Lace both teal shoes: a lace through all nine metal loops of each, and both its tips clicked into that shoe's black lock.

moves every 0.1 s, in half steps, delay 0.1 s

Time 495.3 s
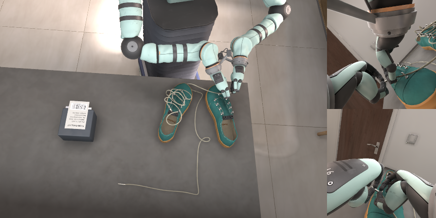C567 R583735367553581477501472404001t514529590i516548591m505536559e484705402 L587734368491575435509566574000t515467590i516455592m505463555e647717465

Rt500498500i499503500m500500503
hold
hold
R498500502
Rt500504500i500498500
R500500502t500506500i501495500
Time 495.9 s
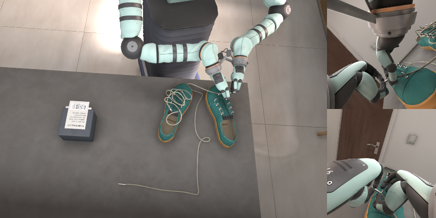C567 R583736367553581477501472404006t515526591i515553592m505536562e484705402 L587734368491575435509566575000t515467590i516455592m505463555e647717465

hold
Ri501495500
Rt500502500i500495500
Rt500497500i500495500
Rt500499499
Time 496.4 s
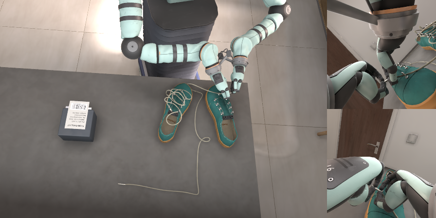C567 R583736367553581477501472404000t515531591i516546592m505536562e484705403 L587734368491575435509566575000t515467590i516455592m505463555e647717465

Rt501503498i501497498
Rt501508497i501495497m500500498
Rt501509496i501493496m500500497
hold
Rm500500497
